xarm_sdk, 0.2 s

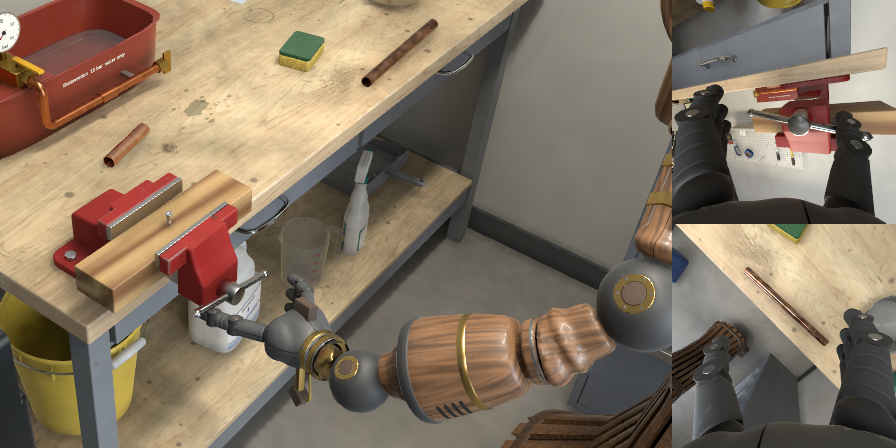R 693 -246 214, 17 26 -95, 76 -65 -4, 126, tips 0 -75 145, 23 74 147, 0 74 147, -23 74 147. L 493 559 30, 92 -28 -26, 35 91 23, 126, tips 0 73 147, 23 -74 147, 0 -74 146, -23 -74 147. Camera -48 1305 957, 38 -67 -64, -82 -56 10
right.set_servo_cartesian([693.3, -246.3, 214.5, -177.3, -18.1, 48.9])
right.set_gripper_position(850)
right.move_thumb(0.0, -75.3, 145.1)
right.move_index(23.0, 73.6, 146.7)
right.move_middle(0.0, 73.6, 146.7)
right.move_ring(-23.0, 73.6, 146.7)
left.set_servo_cartesian([492.8, 558.6, 30.0, 138.9, 69.6, 120.0])
left.set_gripper_position(850)
left.move_thumb(0.0, 72.5, 146.5)
left.move_index(23.0, -74.2, 146.6)
left.move_middle(0.0, -73.6, 146.3)
left.move_ring(-23.0, -73.9, 146.5)

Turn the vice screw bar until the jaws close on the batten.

right.set_servo_cartesian([692.7, -247.5, 214.5, -177.4, -18.2, 48.9])
left.set_servo_cartesian([494.4, 541.7, 66.5, 136.8, 69.4, 117.8])
left.move_thumb(0.0, 81.7, 141.5)
left.move_index(23.0, -73.6, 146.2)
left.move_middle(0.0, -73.6, 146.2)
left.move_ring(-23.0, -73.5, 146.2)
